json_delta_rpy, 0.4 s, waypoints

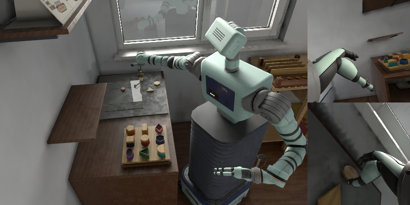R 104 -869 54, 0 1 -100, -37 -93 0, 54, tips 13 6 104, 20 72 105, 5 73 105. L 308 247 164, 27 -74 -62, -84 14 -53, 81, tips 13 10 103, 18 -89 104, 3 -90 105. Base. Camera 815 569 1005, -38 -67 -63, -84 53 -6

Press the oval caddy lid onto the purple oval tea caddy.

{"right": {"position": {"x": 0.3, "y": 1.8, "z": -1.7}, "rotation": {"roll": 0.0, "pitch": 0.1, "yaw": 0.0}, "grip": 0.67, "thumb": {"thumb_x": 0.0, "thumb_y": 0.2, "thumb_z": 0.0}, "index": {"index_x": 0.0, "index_y": 1.0, "index_z": 0.0}}, "left": {"position": {"x": 0.0, "y": -0.2, "z": 0.0}, "rotation": {"roll": 0.0, "pitch": 0.1, "yaw": 0.0}}, "base": {"forward": 0.1, "left": 0.1, "turn_left": 0.0}}
